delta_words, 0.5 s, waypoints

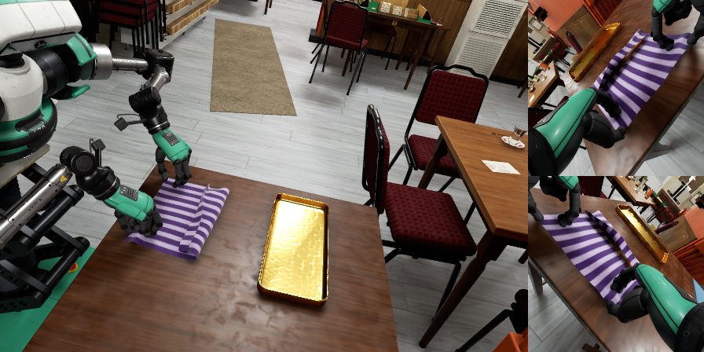R -184 650 665, 0 100 0, 98 0 18, 23, tips 16 30 123, 23 68 124, 7 69 124, -10 40 63, -21 39 57. L -148 650 874, 1 100 0, -87 0 49, 25, tips 16 -29 123, 23 -68 124, 6 -69 124, -10 -40 63, -21 -39 57. Base. Camera 1464, 10 56 82, 99 -17 0

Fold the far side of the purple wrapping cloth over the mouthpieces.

R right 11 down 2 away 2 close 14t500507498i500494499m500493499r500500495l500500496 L right 9 down 1 near 5 tipaway 0 close 13t500492499i500504500m500506499r500500496l500500496 B500500500
